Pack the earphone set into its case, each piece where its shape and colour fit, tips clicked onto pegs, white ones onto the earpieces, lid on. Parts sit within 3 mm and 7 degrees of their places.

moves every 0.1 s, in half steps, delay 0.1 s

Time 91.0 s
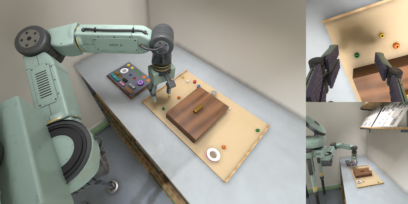C554 R507623346500600500592500539060e416565348

R567494413500524500500
R569494413498524500500
R569496413498526500500e605518528
R569498413498526498500e608524522
R569500413498526498500
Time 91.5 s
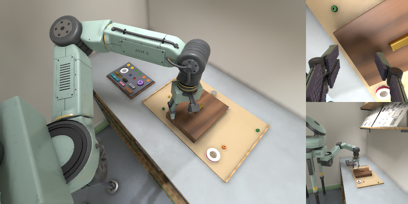C554 R525621323499600500599501516060e441563355

R569502413500524500500
R570508411500524500500
R570514411498526498500
R562520420498524498500e596500478
R552530433500520498500
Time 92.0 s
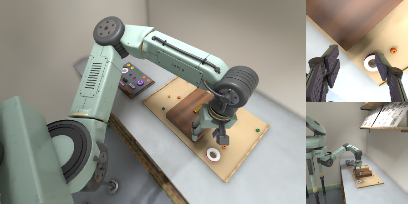C554 R544623300499600500600501493060e472564354

R535534455500512498500
R517532478498506500500
R505522495
R500510500
R500502500500500498500
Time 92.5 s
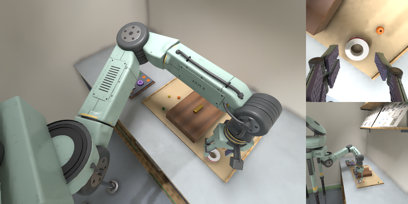C554 R552630289499600500598501483060e486566351

hold
hold
R500514502
R500526502
R500532502
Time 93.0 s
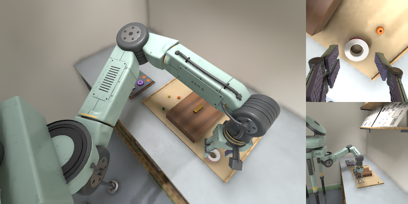C554 R552632290500600500598500483060e485568351

R500530500
R500522500
R500510500
R500504500
hold
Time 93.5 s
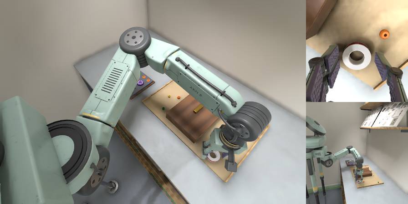C554 R552638290500600500598500483060e486570352

hold
R500500500500500500460
R500500500500500500460
R500500500500500500460
R500500500500500500460
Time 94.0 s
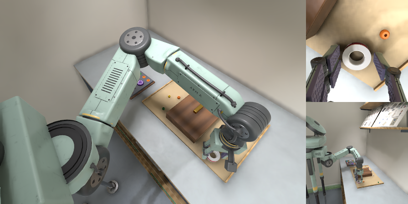C554 R552638290500600500598500483049e486570352

R500500500500500500460
R500500500500500500490
R500500500500500500490
R500500500500500500490
hold
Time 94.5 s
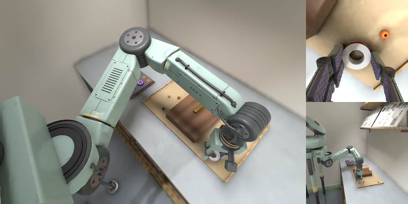C554 R552638290500600500598500483045e486570352

hold
R500488500
R498472500e494482497
R497454504e488474496
R493446509e482474499
R475448531500502500500e456482510
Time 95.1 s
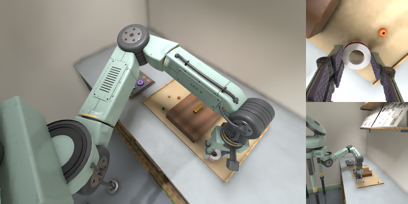C554 R551631290500600500598500483045e484566351

R458456554500506500500e428490520
R441468572500508502500e405502526
R433476583500508502500e395510525
R429484586500508502500e390516520
R428488588500508500500e387520514
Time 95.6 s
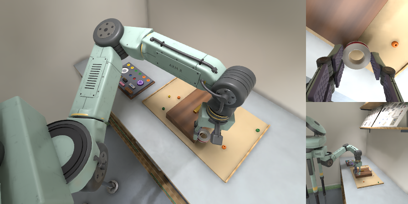C554 R538621307501600500597499477045e459567357

R429492586502508500500
R428494588502508502500
R429496586500508502500
R428498588500508502500e405526486
R431500587502508502500e405504476
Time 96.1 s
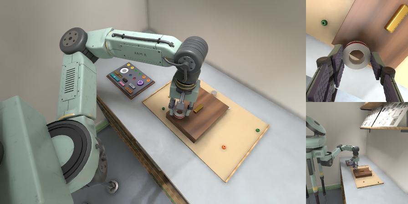C554 R518619330501600499595499470045e430575356

R431500587502508502500e412486467
R428500588502508500500e418502468
R428502588502508500500e426512469
R428506588500508500500e431492461
R431506587500508502500e441486463
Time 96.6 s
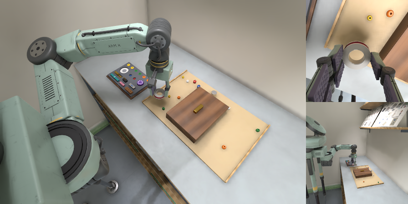C554 R501620351501600500593499463045e412576349

R429506586502508500500e452506471
R431508587502508500500e459522478
R429510586502508500500e466522481
R431512587502508502500e476518486
R430514589502510500500e481516489
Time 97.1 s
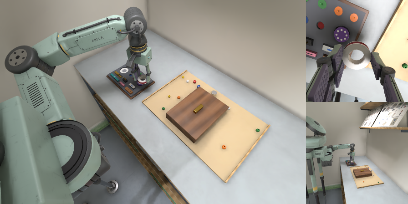C554 R482622374501600499590499456045e399577342

R431516585502508500500
R431520585502508500500
R431524585502508502500e496516499
R440528576502506502500e498512500
R448532567502506500500e500516502
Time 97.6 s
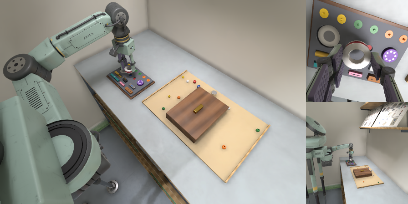C554 R462627399500600499586499449045e396583340

R465532545502504500500e500516502
R482528524
R497514508
hold
R502500500
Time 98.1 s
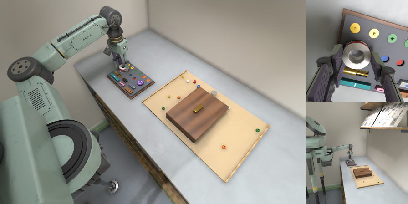C554 R455633407500600500585500447045e396586340

hold
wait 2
R498504498500502500500
R497506495
R497508495
R500508498
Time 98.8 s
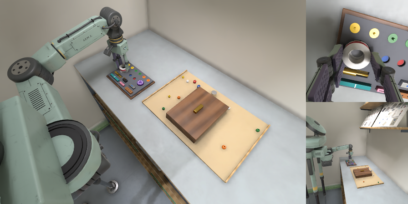C554 R455634407500600500584500446045e395587340

R500510500
R500512500
R500512500
R500510500
hold
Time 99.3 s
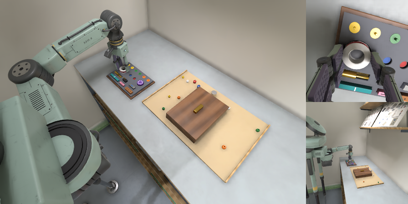C554 R455637406500600500584500446045e395588340

hold
R500502502500500500510
R500502502500500500507
hold
hold
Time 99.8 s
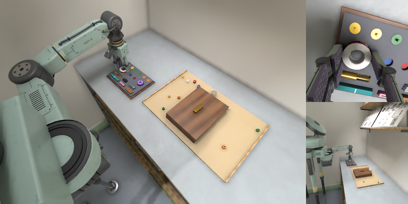C554 R455637407500600500584500446050e395588340

R500498500
R500488500
R502474498
R517466492
R535468485500500500485
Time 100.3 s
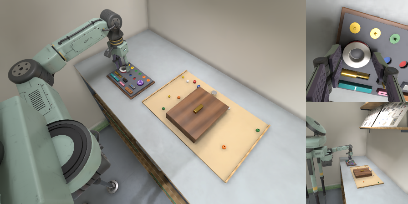C554 R455635407500600500584500446052e395587340

R564472475500502500500e524476516
R586476466
R601480458500504500500
R607484457498504500500
R609488458498504500500e556488533
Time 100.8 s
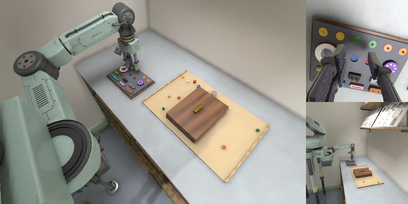C554 R473628399500600501583500445037e402583345

R605490457500504500500e560484531
R605492457500504500500e564486530
R605494457e572492531
R605496457500504498500e573490527
R605496457500504498500e579494526
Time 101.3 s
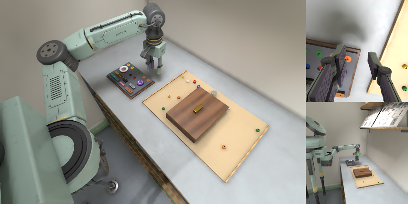C554 R504625387499600500581501442037e424579355

R605498457500504500500e584494522
R610500456498504500500e592496520
R607500457500504498500e589494513
R607500457500504498500e592492508
R605500457
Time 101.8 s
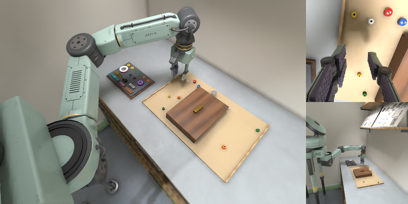C554 R533625375500600500579500439037e448577359

R605504457500504498500
R605506457500504498500
R603510457500504498500e597500488
R590514463
R573516470
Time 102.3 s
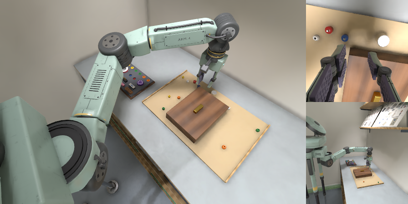C554 R561626364500600500577500436037e474577357

R541520484500502498500
R517522494
R502516500
R500506500500500500500
hold
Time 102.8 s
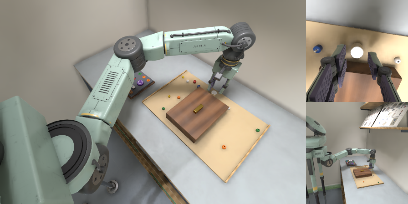C554 R568631361500600500576500436037e479580356

hold
R500510502
R500520502
R500524500
R500520500
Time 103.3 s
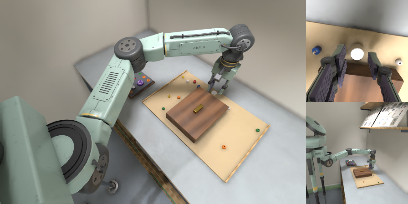C554 R568633361500600500576500436037e479582357

R500516500e500500500
R500510500
hold
hold
R500500500500500500463
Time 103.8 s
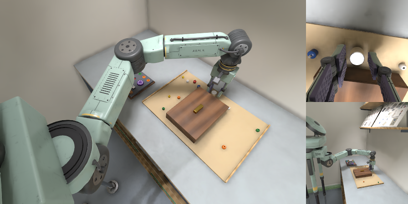C554 R568636361500600500576500436037e478582357

hold
hold
hold
hold
hold
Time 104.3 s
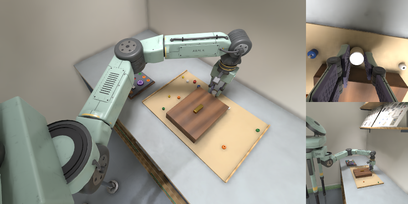C554 R568636361500600500576500436023e478582357

hold
hold
hold
hold
R500488500
R500472500
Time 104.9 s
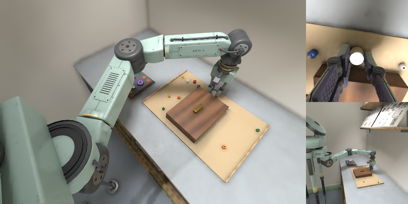C554 R568636361500600500576500436023e478582357

R500452500
R496440499
R485448504
R470464514
R444474526e446482510
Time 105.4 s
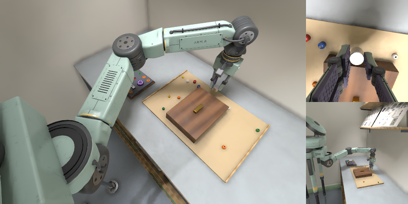C554 R567625361500600500576500435023e478577356

R418482532e421486515
R401488540e405494514
R397492543e404500510
R394496545e402500504
R397498541
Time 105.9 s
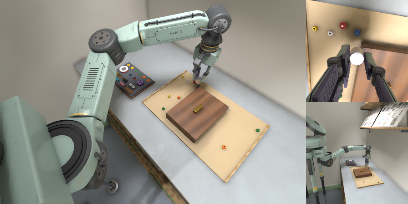C554 R546620370501600500577500436023e457575359

R397500541
R397502541
R395504543e411506485
R395504543e416506481
R395504543e420508478
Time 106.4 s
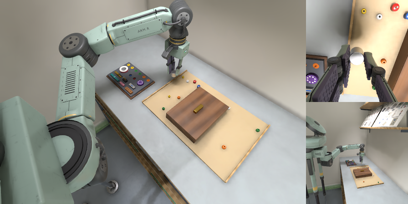C554 R516620382501600500576500436023e428577356

R395506543e421510474
R397508543e427502471
R399508542e432484466
R395510543e433484462
R395510543e439500465
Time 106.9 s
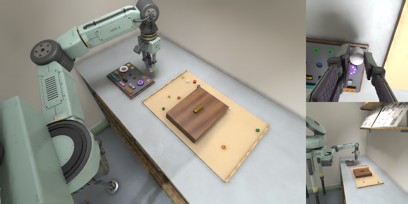C554 R488622394500600500576500436023e409576348

R397514543e446510468
R401516542e454512471
R405518539e459514474
R416518534e469512479
R442520524
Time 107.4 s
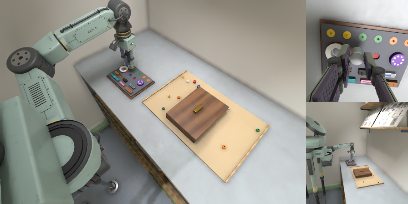C554 R464625403500600499576499436023e399579342

R468518513
R487512506
hold
hold
hold
